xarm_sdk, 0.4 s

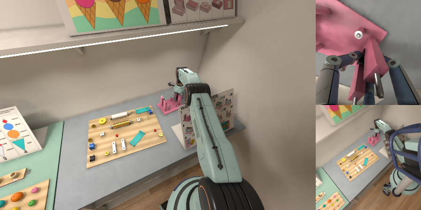R 650 -282 58, 0 -4 -100, 9 -100 4, 17, tips 0 -25 147, 9 9 147, -8 9 147. Base. Camera 42 177 754, 63 -28 -72, -40 -91 0
arm.set_servo_cartesian([649.5, -282.0, 57.5, 178.0, 0.1, 5.0])
arm.set_gripper_position(101)
arm.move_thumb(0.0, -25.2, 147.1)
arm.move_index(8.5, 8.6, 147.4)
arm.move_middle(-8.0, 8.8, 147.4)
base.move(0.0, 0.0, 0.0)

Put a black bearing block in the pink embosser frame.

arm.set_servo_cartesian([649.3, -281.9, 48.8, 177.9, 0.0, 5.0])
arm.set_gripper_position(11)
arm.move_thumb(0.0, -13.2, 142.3)
arm.move_index(7.7, 1.1, 145.5)
arm.move_middle(-6.7, 2.0, 145.5)
